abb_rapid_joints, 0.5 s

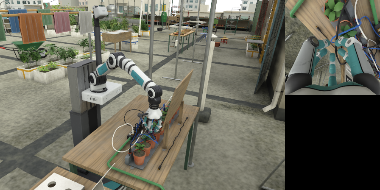R joints 25 47 65 -1 68 -114, 675 -288 251, 0 -2 -100, 1 100 -2, 31, tips 0 -23 147, 22 -7 147, 14 19 147, -14 19 147, -22 -7 147. Torso joints 754. Base. Camera 1073 -1358 983, -37 84 -40, 91 42 3
MoveAbsJ [24.8,46.7,64.6,-1.1,68.3,-114.0], vmax, fine, tool0;
g_MoveTo 30.6;
Set_thumb [0.0,-23.4,146.8];
Set_index [22.1,-7.3,146.6];
Set_middle [14.0,18.7,146.9];
Set_ring [-13.6,18.9,146.8];
Set_little [-22.3,-6.9,146.9];
Set_torso [753.8];
Set_base [0.0,0.0,0.0];

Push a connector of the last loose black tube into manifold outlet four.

MoveAbsJ [24.9,46.1,65.4,-1.0,67.9,-114.1], vmax, fine, tool0;
g_MoveTo 30.7;
Set_thumb [0.0,-23.4,146.9];
Set_index [22.2,-7.6,147.0];
Set_middle [13.5,18.8,147.1];
Set_ring [-13.8,18.9,147.1];
Set_little [-22.6,-6.9,147.0];
Set_base [47.2,-24.0,0.0];
